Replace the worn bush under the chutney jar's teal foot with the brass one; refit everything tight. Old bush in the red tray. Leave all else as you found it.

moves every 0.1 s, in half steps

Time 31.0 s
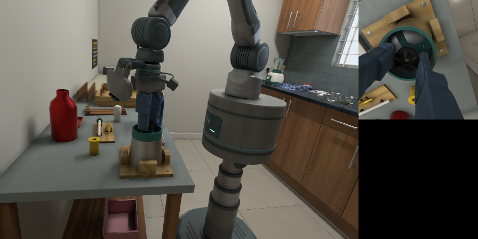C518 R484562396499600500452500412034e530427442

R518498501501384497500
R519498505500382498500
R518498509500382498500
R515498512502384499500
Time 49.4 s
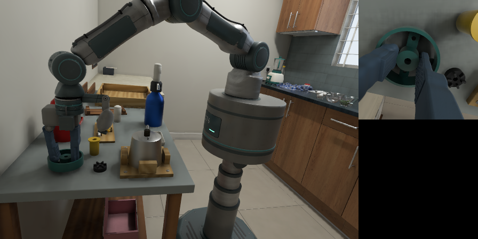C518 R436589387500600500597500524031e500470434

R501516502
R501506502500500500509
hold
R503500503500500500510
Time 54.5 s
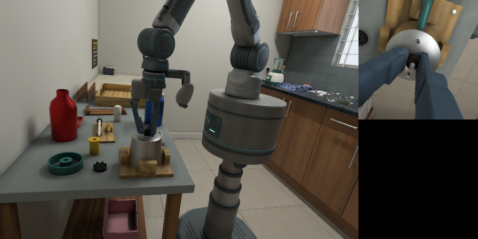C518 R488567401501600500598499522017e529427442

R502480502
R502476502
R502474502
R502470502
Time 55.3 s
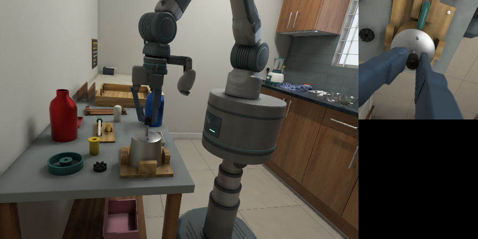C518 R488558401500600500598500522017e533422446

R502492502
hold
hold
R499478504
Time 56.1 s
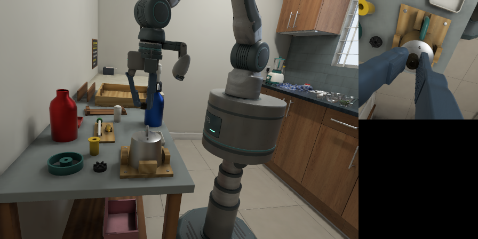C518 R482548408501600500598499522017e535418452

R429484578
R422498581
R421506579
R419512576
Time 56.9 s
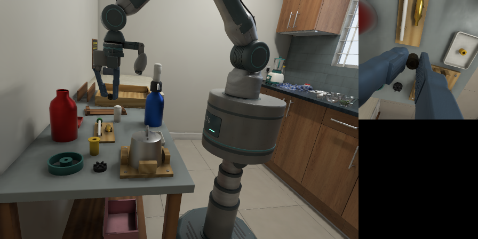C518 R449553437501600500598499522017e516426465

R414528563
R413532558
R414534556
R414536555
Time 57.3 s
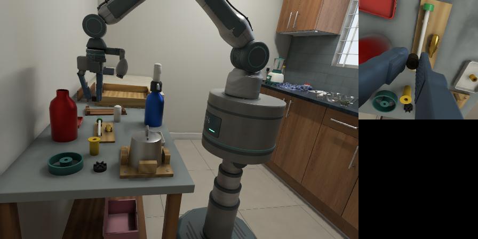C518 R430560450501600500597499522017e503437470

R415540551
R414544546
R415548542
R420554537
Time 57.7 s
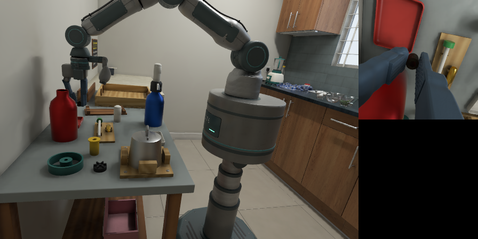C518 R409571461501600500597499522017e490453475

R431558532
R453554518
R475542509
R492522500
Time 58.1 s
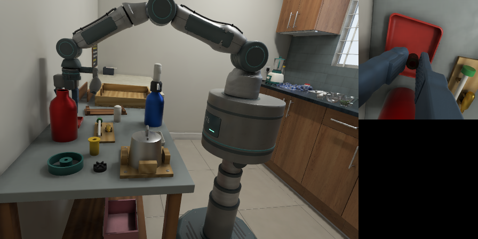C518 R400581465501600500598499522017e483470477

hold
hold
hold
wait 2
R505496497
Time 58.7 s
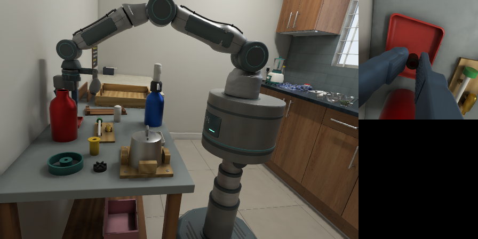C518 R400582465500600500598500522017e483470477

hold
R503496497
hold
hold
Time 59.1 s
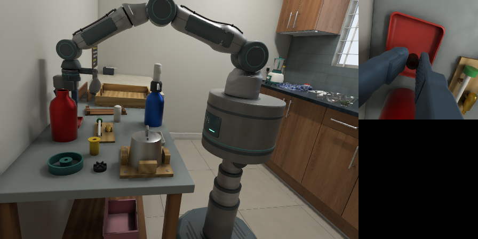C518 R400582465500600500597500522017e483470477

hold
R502506500
R502516502
R502528502
R502530500
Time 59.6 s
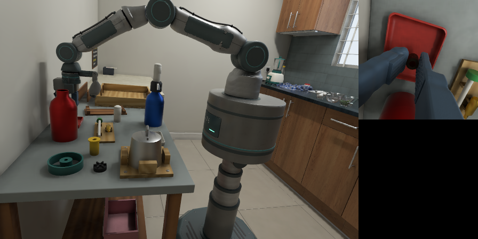C518 R400586465501600500598499522017e482473477

R502528498
R502522498
R502514500
R502504500500500502508
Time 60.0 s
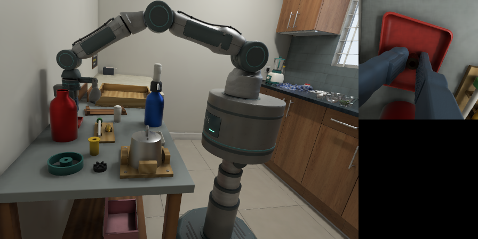C518 R400591465500600500598499522017e481477477

hold
R504496499500500500510
R506494499
R508494500
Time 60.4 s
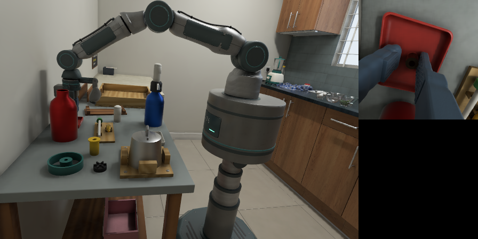C518 R400591465500600500598500522027e481476477

hold
hold
hold
R504478501
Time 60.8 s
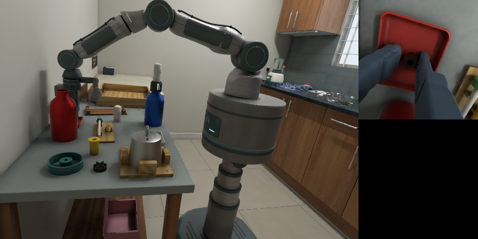C518 R401591465500600500598500522027e481476477

R506456499
R516438493
R532434485
R560440473
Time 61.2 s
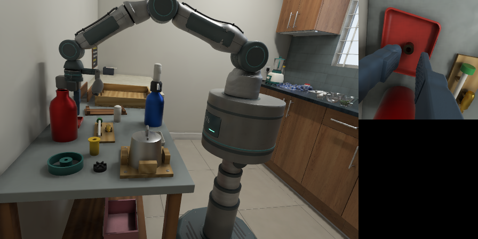C518 R404580464500600500597500522027e485465477

R587452462
R602466458
R608478457500498498500
R611488462
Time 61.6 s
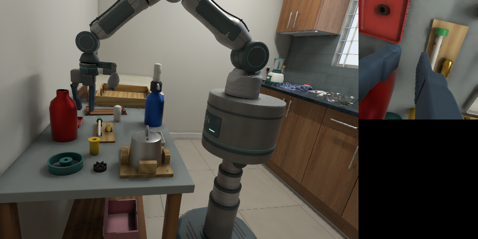C518 R423573456499600500597501523027e495446472

R613492467
R614496471
R615500474
R615504476500498498500
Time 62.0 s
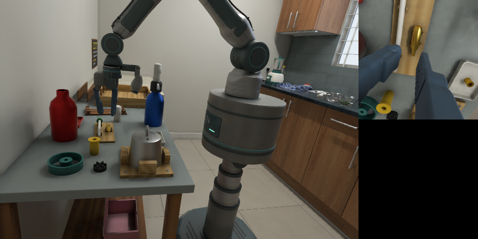C518 R447572449500600500597500523027e506434468

R614508478
R615512483
R616516489498498500500
R611520492
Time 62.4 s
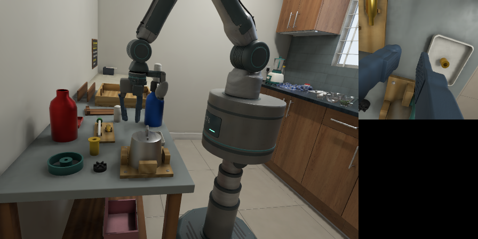C518 R472575446499600500597501524027e515427464

R602524495
R579528500
R551526503
R524516502
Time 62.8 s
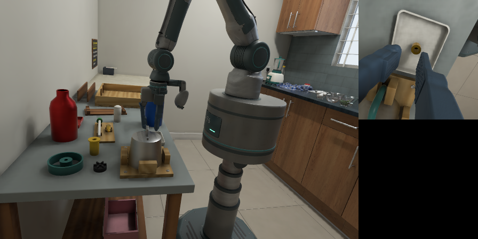C518 R488581445499600500597501525027e518426460

hold
hold
hold
hold
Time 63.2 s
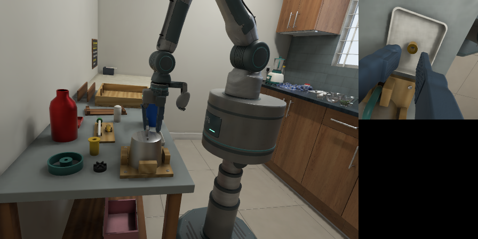C518 R489581445500600500597500525027e517426460

hold
R500498502
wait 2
R501498502
hold
R501500502
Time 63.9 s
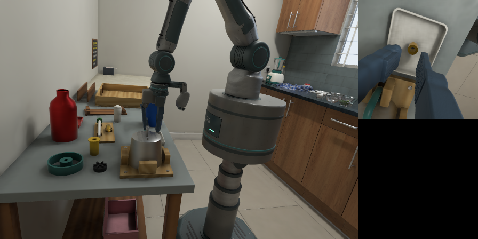C518 R489581445500600500597500525027e517427460

R500506506
R499516512
R499526510
R501534504
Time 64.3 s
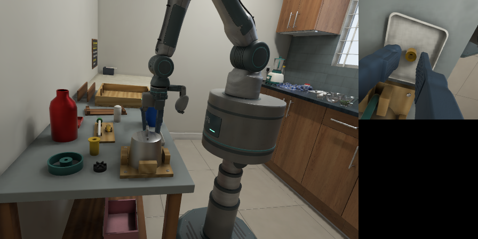C518 R489586447500600500597500524027e514429460

R502534500
R502528500
R500514500500500500500
R498504501500500500481
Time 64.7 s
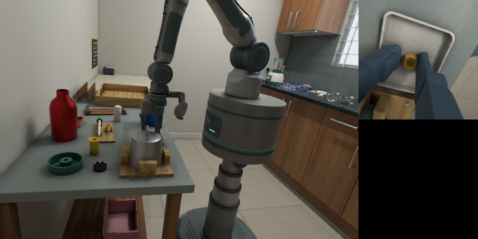C518 R489591447500600500597500525027e510434457

R496498501
hold
R500498500
hold
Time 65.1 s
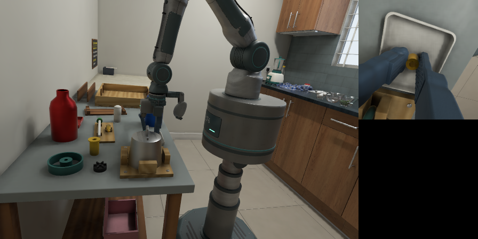C518 R488591447500600500597500525017e510434458

hold
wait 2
R500480500
R502458499
R506440485
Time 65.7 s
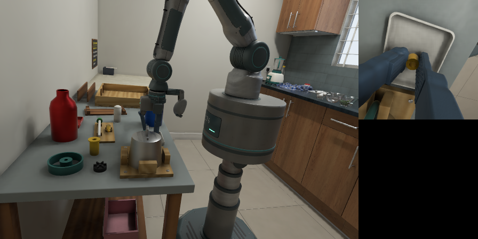C518 R488587446500600500597500525017e513431459

R511430466
R513426441
R513426425
R509430416
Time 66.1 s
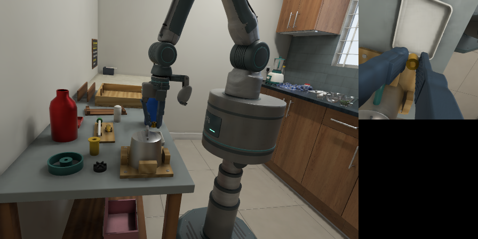C518 R490573435500600500597500524017e525422457

R506432411
R500436409
R497442408
R492454409
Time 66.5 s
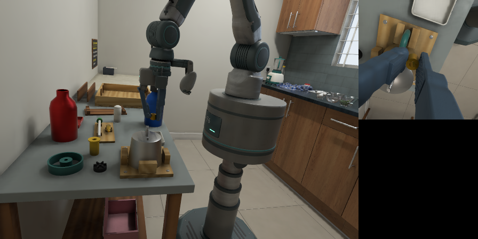C518 R490561418500600500597500524017e534418453

R491466415
R491488438
R493504463
R497508487
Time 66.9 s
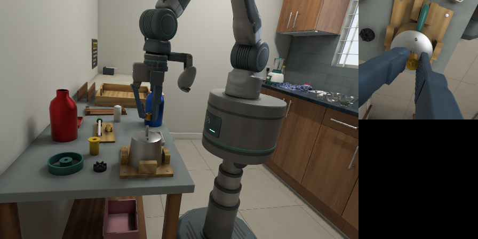C518 R488557401500600500597500525017e534421447

hold
hold
hold
hold
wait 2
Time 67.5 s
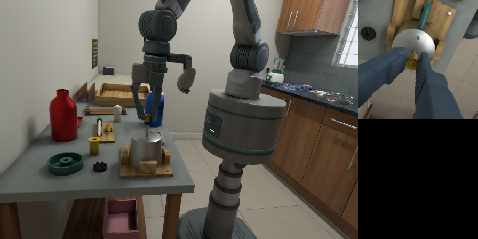C518 R488557401500600500597500525017e534422447

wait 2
R502502500
R503506497
R501510496
R500514500
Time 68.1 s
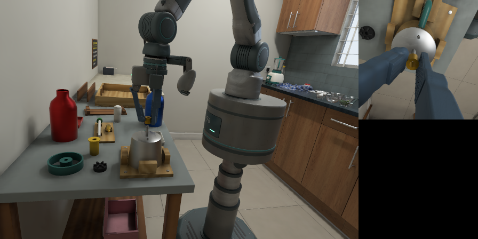C518 R488559400500600500597500525017e533423445

R501514502
R501514502
R501516502
R501522502
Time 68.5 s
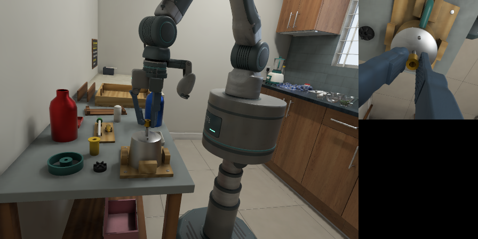C518 R488561400500600499597500525017e532424444

hold
hold
R501508504
R501500504502500499509
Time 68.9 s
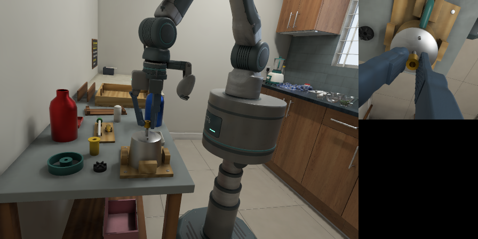C518 R488561400500600500597500525016e532424444

R503498503
R503498503500500500510
R505494503500500500507
R505488503
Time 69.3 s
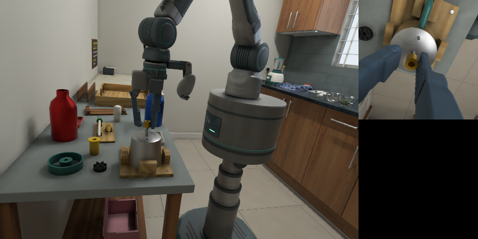C518 R488561400500600500597500524027e532424444

R505478503
R503472503
R500474502
R494480500
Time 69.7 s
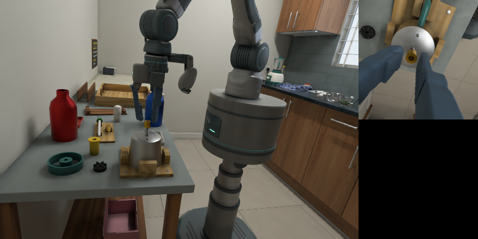C518 R488556400500600500597500525024e534422446

R486490498
R482498498
R488504499
R494506500
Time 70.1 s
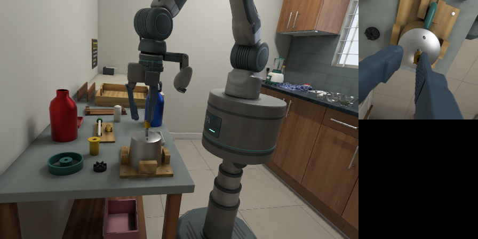C518 R485557399500600501597499524024e532423446

R500510502
R501518504
R501526504
R503536505500500500500
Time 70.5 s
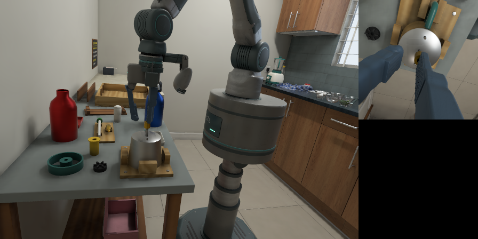C518 R485557399500600500597500525024e532424445

R503544505
R503544505
R501528504
R501508504
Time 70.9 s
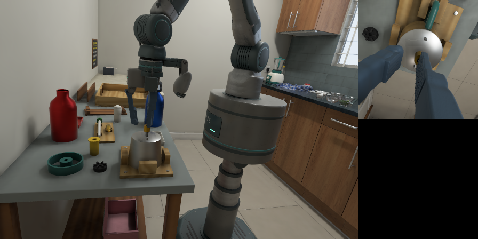C518 R485560399500600500597500525024e531425444

R501498504
R503490505
R511488505
R519490507
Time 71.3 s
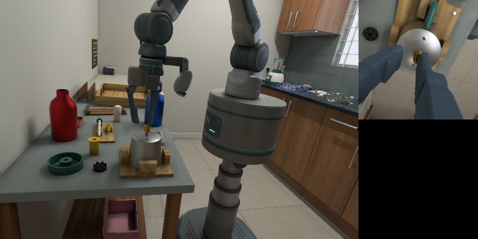C518 R486559399500600500597500524024e532424445

R515494506
hold
hold
R500500502
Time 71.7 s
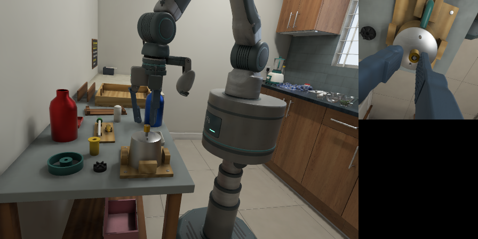C518 R487559400500600500597500525024e533423445

R501504502
R501514502
R503522505
R503528505
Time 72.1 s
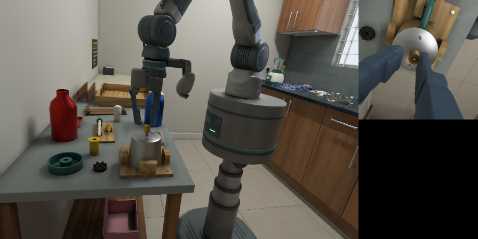C518 R487560400500600500597500525024e532424444

R503542505
R501552504
R501558504
R503548505
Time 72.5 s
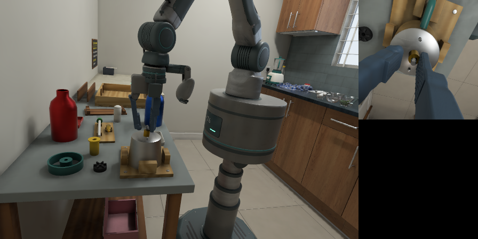C518 R488564400500600500597501525024e530426443

R503534505
R501524504
R499512504
R499502504
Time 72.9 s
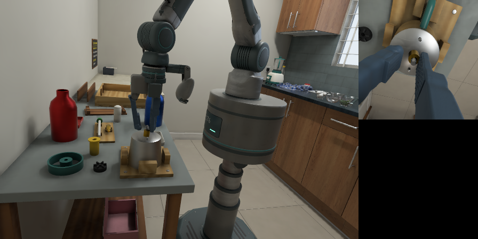C518 R488564400500600500597500525024e530426443

R501494502
R505492503
R511494505
R509502504
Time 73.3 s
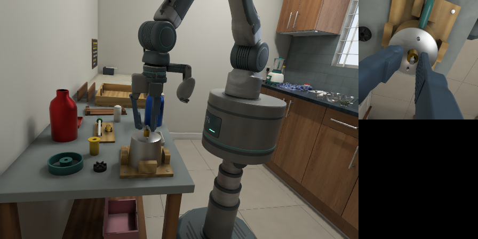C518 R488563400500600500597500524024e531425443

R503508503500500500489
R500508502
R499506504
R501508504
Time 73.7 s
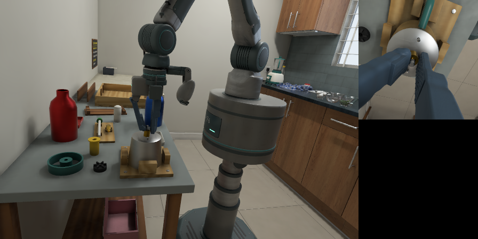C518 R488565400500600500597500524013e531426442

R501514504
R503518503
R503522505
hold
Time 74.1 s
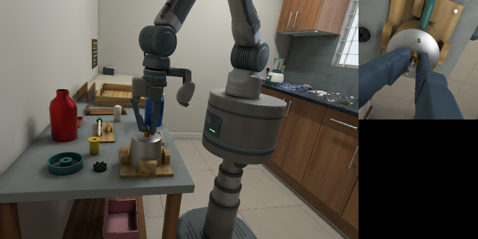C518 R488566400499600500597501524013e530426442

R505520505500500498500
hold
hold
R505510503
R503500503501500496513
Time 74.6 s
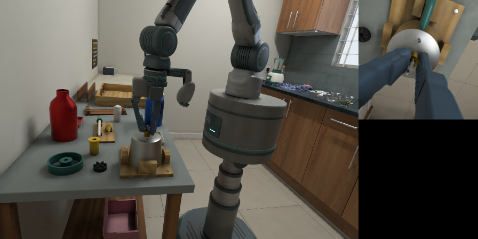C518 R488566400499600499597501524013e530426442

R505494503
R505486503
R503472503
R501458504
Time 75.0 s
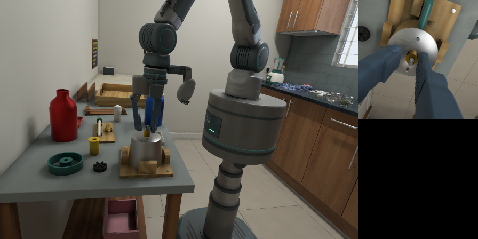C518 R488564400500600500597500525026e531425443

R495450503
R484454498500500500510
R455472491
R428492484
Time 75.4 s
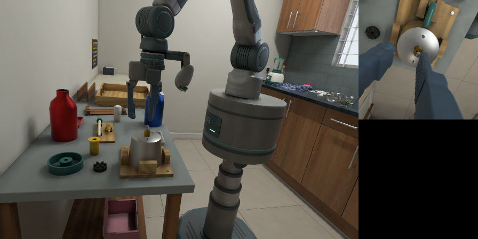C518 R484555399500600500597500525036e532423446

R408514479
R403526477
R403534477
R404538478
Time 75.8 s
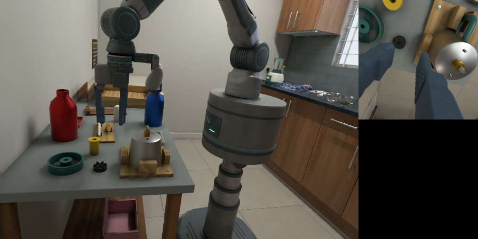C518 R464560394501600500597499525036e520435441

R407546477
R410552480
R418558482
R428560484
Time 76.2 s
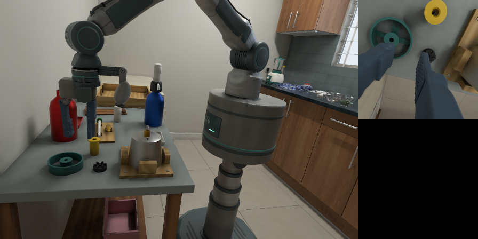C518 R446570389501600500597499525036e507453437

R451556488
R475544494
R492522498
R498504501
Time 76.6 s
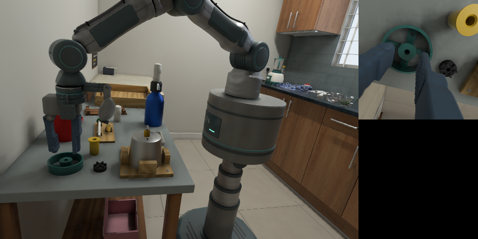C518 R437581387501600500597499525036e502465435

hold
hold
R502508500
R502518500
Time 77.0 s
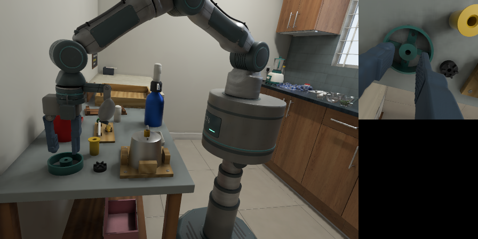C518 R437581387500600500597500525036e502465435

R502530500
R501532502
R501530502
R501522502
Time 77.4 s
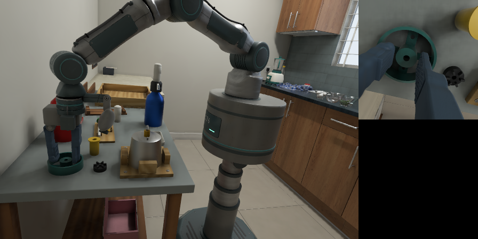C518 R437589387500600500597500525036e501470434

R500510502
R498500501500500500486
R498498501
R498498501
